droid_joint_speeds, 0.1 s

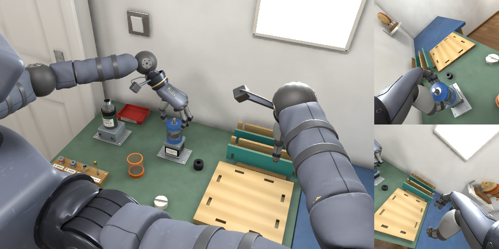R joints -2 107 13 118 89 -60 36, 474 -384 329, 0 0 -100, 100 -1 0, 56, tips 15 12 124, 24 83 125, 6 82 125, -10 40 66, -21 39 60. L joints 77 16 -78 62 100 -64 -44, 615 -12 148, 0 1 -100, -11 99 1, 46, tips 16 -16 124, 24 -78 125, 6 -78 125, -10 -40 62, -21 -39 56. Torso joints 728. Base. Camera -115 -455 849, 68 37 -64, 49 -87 2

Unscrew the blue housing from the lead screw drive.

[-0.01, 0.02, 0.01, 0.00, 0.01, 0.00, 0.01, 0.42, 0.000, 0.000, 0.000, 0.000, 0.000, 0.000, 0.000, 0.000, 0.000, 0.000, 0.000, 0.000, 0.000, 0.000, 0.000, 0.18, 0.28, -0.43, 0.78, -1.03, 0.61, 2.33, 0.67, -0.010, 0.077, 0.040, 0.002, -0.040, 0.010, -0.001, -0.041, 0.020, 0.001, 0.001, -0.015, -0.005, -0.001, -0.016, -0.002, 0.000, 0.000, 0.00]
